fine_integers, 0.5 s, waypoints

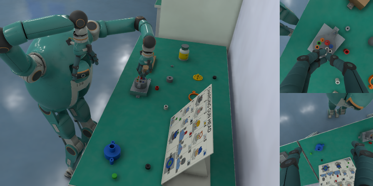R 322 -187 395, 0 0 -100, 0 100 0, 126, tips 0 -75 146, 12 74 147, -12 74 147. L 411 245 126, -10 0 -99, 67 74 -7, 0, tips 0 7 146, 12 -8 147, -12 -5 146. Base. Camera 968 -936 1067, -34 69 -64, 89 46 3
32213,-18693,39496,-11,31371,-8,12610,0,-7489,14558,1152,7364,14674,-1151,7364,14674,41079,24482,12602,-10908,-28434,609,0,0,659,14554,1152,-753,14701,-1151,-470,14557,0,0,0

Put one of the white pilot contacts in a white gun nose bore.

32198,-18714,39511,-11,31371,-9,12610,0,-7487,14560,1151,7360,14675,-1152,7360,14675,41073,24472,11160,-10909,-28432,612,0,0,181,14376,1152,-154,14491,-1151,-469,14470,2,-1,0
